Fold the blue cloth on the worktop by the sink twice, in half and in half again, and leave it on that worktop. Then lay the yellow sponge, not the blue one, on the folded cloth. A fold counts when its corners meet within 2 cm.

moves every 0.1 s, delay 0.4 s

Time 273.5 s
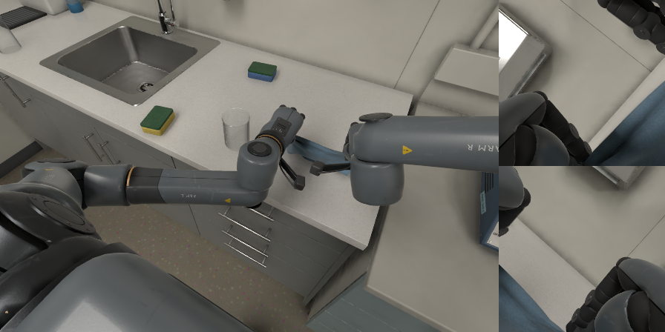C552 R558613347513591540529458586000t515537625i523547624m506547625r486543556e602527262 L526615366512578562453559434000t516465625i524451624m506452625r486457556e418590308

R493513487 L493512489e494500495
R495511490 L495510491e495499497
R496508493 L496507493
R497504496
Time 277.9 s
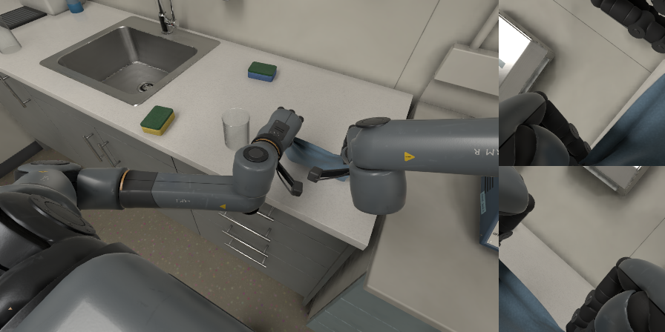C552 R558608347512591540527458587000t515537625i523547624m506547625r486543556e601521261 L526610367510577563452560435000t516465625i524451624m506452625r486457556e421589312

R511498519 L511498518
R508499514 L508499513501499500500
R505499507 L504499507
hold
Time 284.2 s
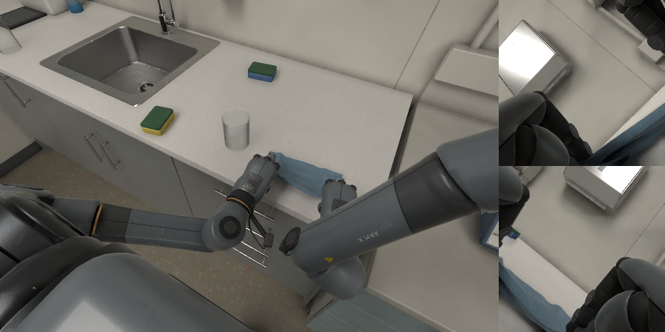C552 R548628330519577560523437574000t515537625i523547624m506547625r486543556e570528280 L516629349529562573463578449000t516465625i524451624m506452625r486457556e408590297

Rt500495500i501507499m500504500r500500502 Lt500505500i501494499m500493501r500500503
Li500499500m500499501
hold
hold
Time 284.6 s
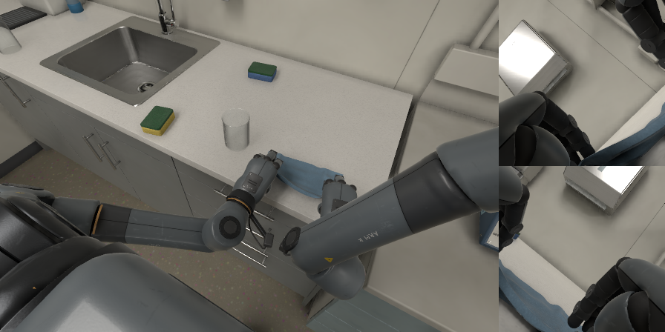C552 R548628330519577560523437574016t517530623i525562625m506564624r487540565e570528280 L516629349529562573463578449016t517470623i525437625m506437624r487460564e408590297

hold
R498495495499500500500 L497495495
R495489490 L494489490
R493483486 L491483486
R492480484499500500500 L490480486499500500500
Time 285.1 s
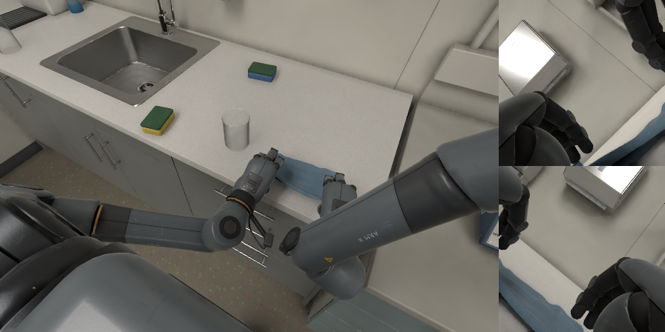C552 R548628330519577560523437574023t517527623i525567625m506566624r487540566e570528280 L516629349529562573463578449022t517473623i525434625m506434625r487460566e408590297

R496479487494502502500 L490479490494502502500
R500480491489503504500 L491479496489503504500
R502481494487502504500 L493480499487503505500
R503482495488502504500 L494482499488503505500
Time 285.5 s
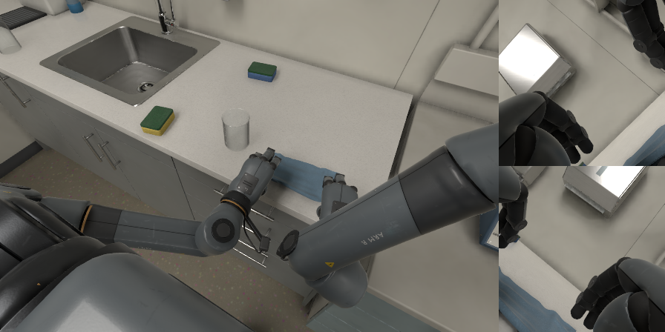C552 R545622324519578559523438575023t517527623i525567625m506566624r487540566e570521279 L512622344529562573463577449022t517473623i525434625m506434625r487460566e403586296

R503485496490502504500 L495485499491503504500
R501489497493501503500 L496489499493502503500e495475507
R500494498 L498494500e498486505
hold
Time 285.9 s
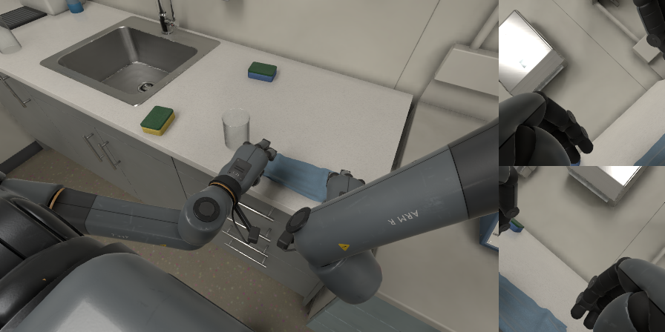C552 R545614320516588544529453583023t517527623i525567625m506566624r487540566e576508271 L508614342527576559455564438022t517473623i525434625m506434625r487460566e397572298

hold
hold
R507498494498501501500 L504498508496502502500t500502501i500497500m500497500
R515495488495502502500 L509496516492503504500t500503501
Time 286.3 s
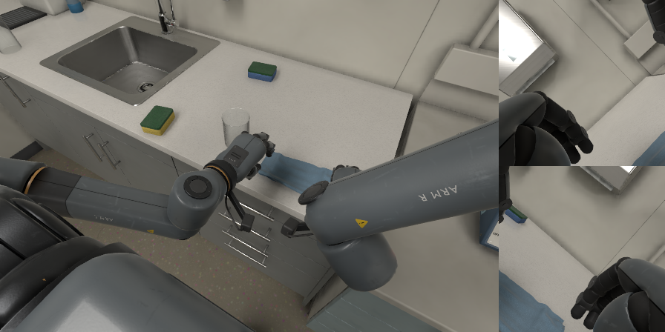C552 R545611319514591538531459586023t517527623i525567625m506566624r487540566e578503267 L507611342526581553452559435022t517473623i525434625m506434625r487460566e395565300

R523493484493502503500 L514494523490504506500t500502500
R528493480493503503500 L517493528488505508500
R528492479492503503500 L516492528486506509500
R527493479492503503500 L514493525486506508500
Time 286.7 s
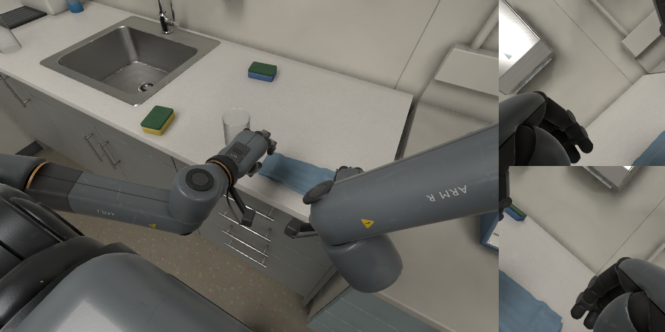C552 R549610316513593535533463587023t517527623i525567625m506566624r487540566e581501264 L509610346525584547449553432026t517474624i525432625m506432625r487460566e397563302

R524493481493503503500 L510493519489507507500
R521494483494503503500 L507494513491510507500
R516495486495502502500 L504495508494513506500
R513496489496501502500 L502495505496515505500
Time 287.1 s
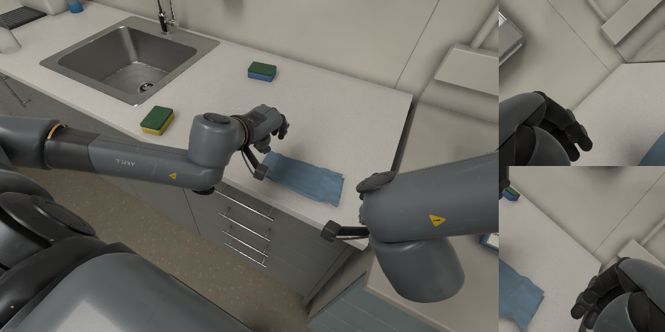C552 R560607307510597523538475589023t517527623i525567625m506566624r487540566e590494250 L516608357517594528438532429027t517475624i526431625m506431625r487460566e403557312

R512496491496501502500 L501496504497516505500
R512496491496501501500 L501496503498516504500
R512497491496502501500 L501496501498516504500
R512497490496502501500 L500495501497516505500
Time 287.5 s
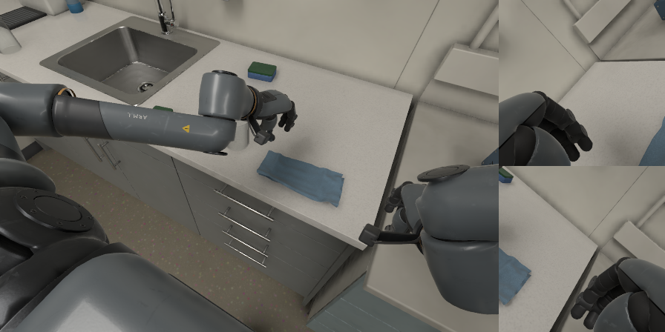C552 R568604300506599516542483589023t517527623i525567625m506566624r487540566e595490239 L518605361512598515422519440027t517475624i526431625m506431625r487460566e406550316

R513496491496501501500e507499479 L500495500497516505500
R513496491497501502500e514504475 L500496500498516504500
R513497490497502502500e516508474 L500497499497516505500
R512497490496501501500e516510474 L500496499497516505500
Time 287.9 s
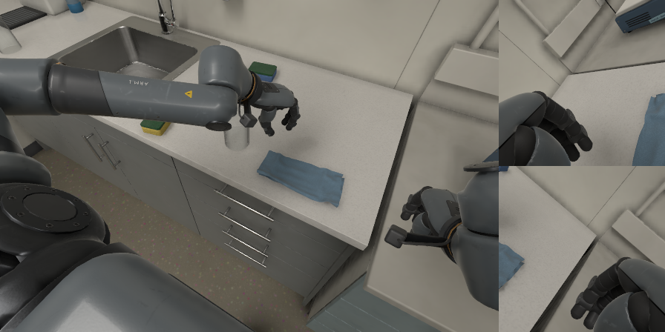C552 R573603296505599510544489589023t517527623i525567625m506566624r487540566e597487230 L519603362509599509409512460027t517475624i526431625m506431625r487460566e408544318

R512497491496501501500e515512473 L500495500498516504500
R512497491497501501500e513512474 L500496500498516504500
R510497492497501501500e511511477 L500496499498514504500
R508498494497501501500e508509483 L501497499498510503500
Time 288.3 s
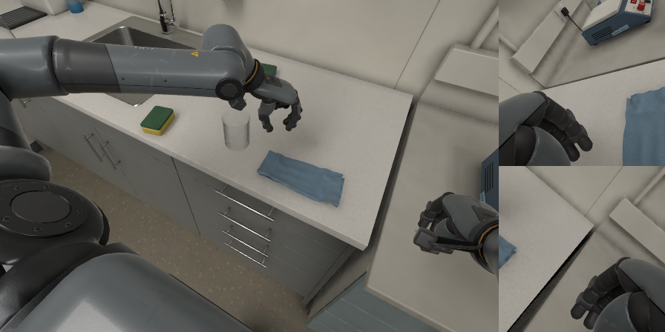C552 R578601292502600505546495589023t517527623i525567625m506566624r487540566e604491219 L518602361504600504401504484027t517475624i526431625m506431625r487460566e411542321

R504499497 L500499500499505502500
R501500499
hold
hold
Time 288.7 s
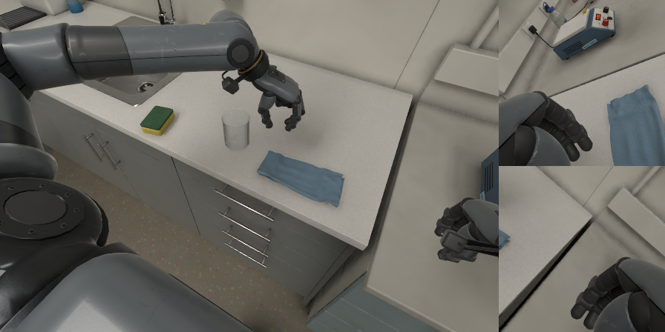C552 R583600288500600500547500588023t517527623i525567625m506566624r487540566e609495209 L518600361499600500400499504027t517475624i526431625m506431625r487460566e416543324

hold
hold
R492501510500498500500t500494500i501506500m500506500e503504513 L497500504500501499500
R482503521500495500500t500493500m500507500e505508527 L492499509500502497500
